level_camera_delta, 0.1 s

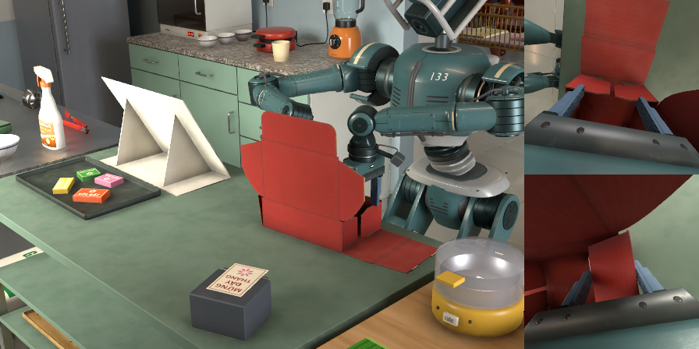R 33 710 1704, -18 89 -42, -78 14 62, 71. L 208 690 1578, -1 100 0, -70 0 -72, 93. Base. Camera 777, -1 36 93, 100 3 0

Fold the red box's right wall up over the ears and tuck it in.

R492523506509507509490 L502517501501500498502 B500500500
